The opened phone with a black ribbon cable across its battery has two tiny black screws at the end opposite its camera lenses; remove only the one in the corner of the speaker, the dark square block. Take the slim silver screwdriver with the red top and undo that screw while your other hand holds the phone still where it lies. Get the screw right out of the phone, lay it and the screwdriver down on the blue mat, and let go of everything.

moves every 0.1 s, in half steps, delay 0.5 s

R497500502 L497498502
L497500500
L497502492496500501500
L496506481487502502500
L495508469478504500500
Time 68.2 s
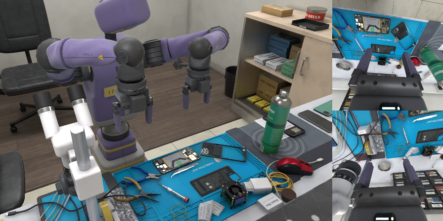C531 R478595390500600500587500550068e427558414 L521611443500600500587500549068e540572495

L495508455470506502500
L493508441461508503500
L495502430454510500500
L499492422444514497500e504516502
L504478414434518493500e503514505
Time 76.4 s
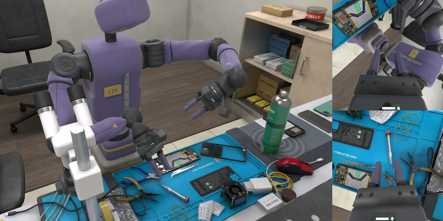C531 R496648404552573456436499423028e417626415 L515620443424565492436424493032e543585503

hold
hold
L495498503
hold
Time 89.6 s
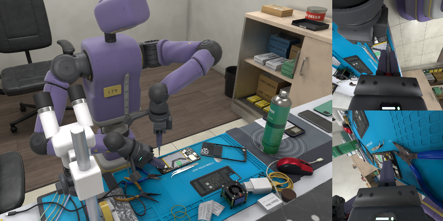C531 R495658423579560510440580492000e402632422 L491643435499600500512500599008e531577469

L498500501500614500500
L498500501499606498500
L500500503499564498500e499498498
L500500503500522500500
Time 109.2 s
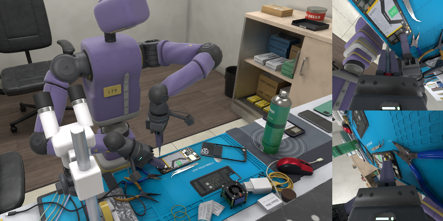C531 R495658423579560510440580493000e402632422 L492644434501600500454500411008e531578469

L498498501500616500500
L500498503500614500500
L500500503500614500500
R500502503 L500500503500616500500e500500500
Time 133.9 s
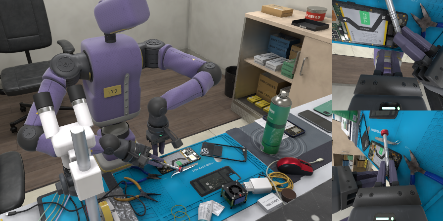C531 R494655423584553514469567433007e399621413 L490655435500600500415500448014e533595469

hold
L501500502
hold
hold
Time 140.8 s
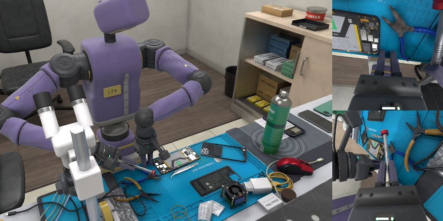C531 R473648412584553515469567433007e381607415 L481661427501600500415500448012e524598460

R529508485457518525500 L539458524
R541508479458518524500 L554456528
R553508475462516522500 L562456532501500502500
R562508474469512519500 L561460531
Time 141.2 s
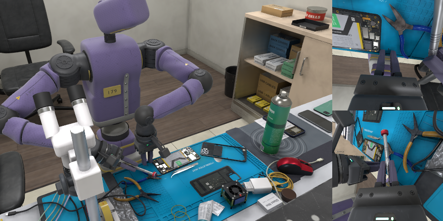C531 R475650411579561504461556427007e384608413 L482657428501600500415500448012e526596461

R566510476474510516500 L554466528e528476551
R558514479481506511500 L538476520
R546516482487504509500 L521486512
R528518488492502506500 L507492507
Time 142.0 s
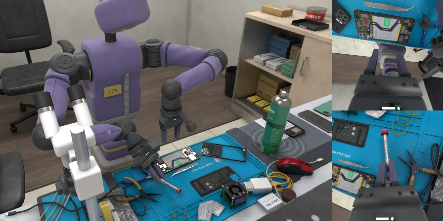C531 R497655401556572458437504423007e417618410 L502641438500600500415500448040e539586480

hold
hold
hold
hold
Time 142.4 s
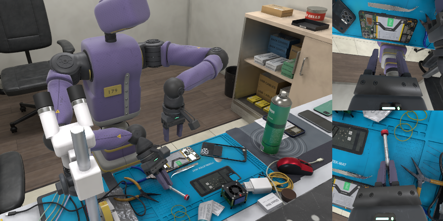C531 R500658400554571455436500423007e419619411 L503641438500600500415500448040e539586480

R496498498 L496498501
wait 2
L498500501
hold
R497498502500500500517
hold
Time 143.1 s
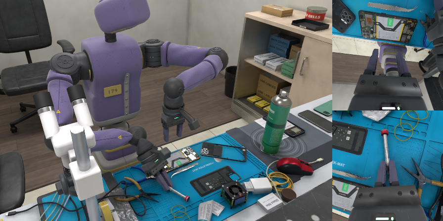C531 R500659399554572455436500423007e419619411 L502640438500600500415500448040e539586480

hold
L498498501
hold
hold
R498492504
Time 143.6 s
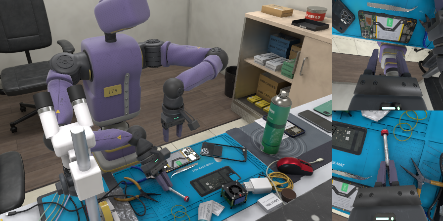C531 R500659399554572456436500423007e419619411 L502641438500600500415500448040e539586480

R496482505500500500516
R490466507
R485452510
R480442517
R478440520
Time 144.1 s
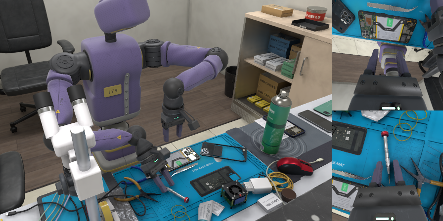C531 R500659399554572456436500423024e419619411 L502641438500600500415500448040e539586480

R481454518
R488470511
R492484506
hold
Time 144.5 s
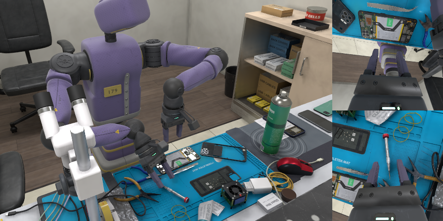C531 R497651401554572456436500423040e417615409 L502641438500600500415500448040e539586480

R498498501
hold
hold
hold
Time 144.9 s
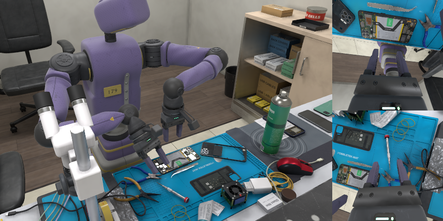C531 R494642404554572456436500423040e416612407 L502641438500600500415500448040e539586480

hold
hold
hold
hold
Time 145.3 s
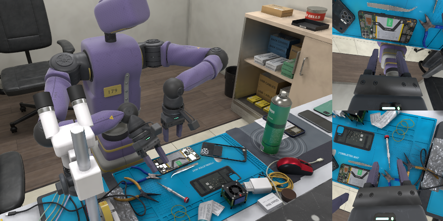C531 R494642404554572456436500423040e416612407 L502641438500600500415500448040e539586480

hold
hold
hold
hold
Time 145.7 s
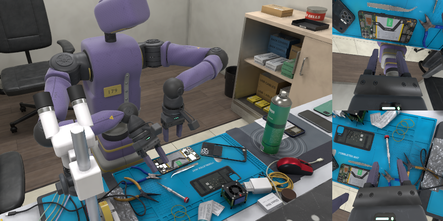C531 R494642404554572456436500423040e416612407 L502641438500600500415500448040e539586480

done
